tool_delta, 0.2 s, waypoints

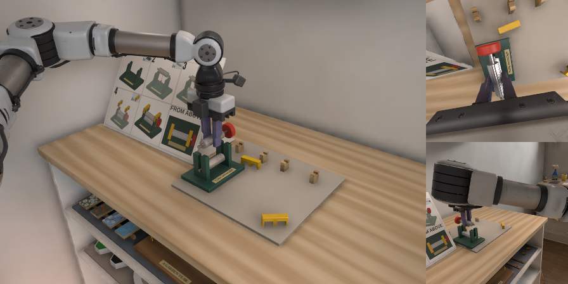R -16 411 774, 0 100 2, 75 1 -67, 21. Base. Camera 520, -2 47 88, 100 3 0

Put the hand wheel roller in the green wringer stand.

R500500507500499500480 B500500500
